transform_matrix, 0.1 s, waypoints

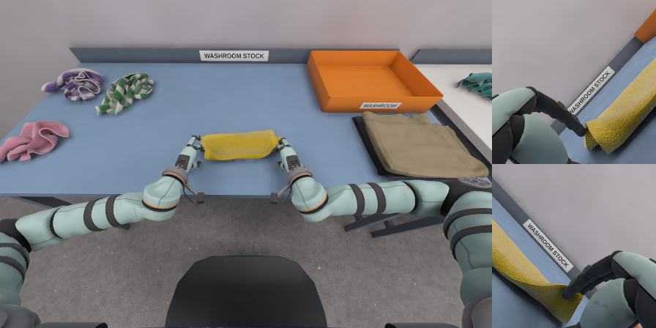R 492 -108 831, 63 11 -77, 75 13 64, 40, tips 12 12 104, 18 55 105, 3 74 107. L 492 152 832, 63 -12 -77, -76 13 -64, 48, tips 11 -11 104, 17 -54 105, 4 -90 105. Base. Head 0 46. Camera 182 0 1274, 53 0 -85, 0 -100 0
right matrix: -0.172 0.755 0.633 0.492 0.985 0.132 0.111 -0.108 0.000 0.643 -0.766 0.831; gripper: 0.040; thumb: 0.012 0.012 0.104; index: 0.018 0.055 0.105; middle: 0.003 0.074 0.107
left matrix: -0.176 -0.756 0.631 0.492 -0.984 0.133 -0.116 0.152 0.003 -0.641 -0.767 0.832; gripper: 0.048; thumb: 0.011 -0.011 0.104; index: 0.017 -0.054 0.105; middle: 0.004 -0.090 0.105
base: 0.000 0.000 0.000
head: 0.001 0.798

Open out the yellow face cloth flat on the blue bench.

right matrix: -0.172 0.755 0.633 0.492 0.985 0.132 0.111 -0.107 0.000 0.643 -0.766 0.832; gripper: 0.046; thumb: 0.011 0.011 0.104; index: 0.018 0.054 0.105; middle: 0.003 0.087 0.106
head: -0.007 0.796
